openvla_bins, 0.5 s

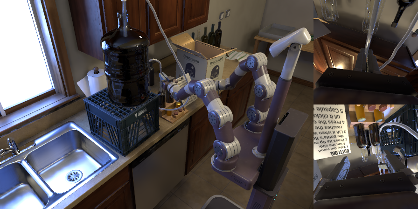R 276 -108 1695, -90 12 42, -29 55 -79, 94. L 34 -194 1632, -48 -63 61, -87 29 -39, 9. Base. Camera 2012, -1 -82 -57

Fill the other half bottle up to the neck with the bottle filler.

128 128 128 128 128 128 255 128 135 133 128 128 128 0 128 128 128
